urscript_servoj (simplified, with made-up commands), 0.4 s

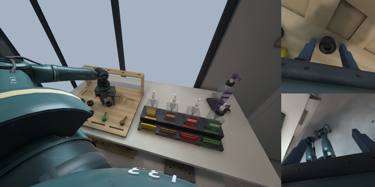R joints 141 75 -111 115 -66 110 -118, 339 -351 1151, 0 0 -100, -34 -94 0, 110. L joints 77 89 -101 96 -93 66 45, 346 527 836, 0 0 -100, 62 -78 0, 57. Torso joints 400. Base. Head 39 40. Camera 95 54 1337, 59 48 -65, 64 -77 0
right: servoj([2.4622, 1.3034, -1.9422, 1.9996, -1.1512, 1.9221, -2.0678])
right: rq_move(0)
left: servoj([1.3508, 1.5612, -1.7688, 1.6681, -1.6147, 1.1557, 0.7901])
left: rq_move(122)
set_torso([0.400])
set_base([0.000, 0.000, 0.0000])
set_head([0.6883, 0.7061])

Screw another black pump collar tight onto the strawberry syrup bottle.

left: servoj([1.3456, 1.5582, -1.7715, 1.6642, -1.6149, 1.1490, 0.7892])
left: rq_move(215)
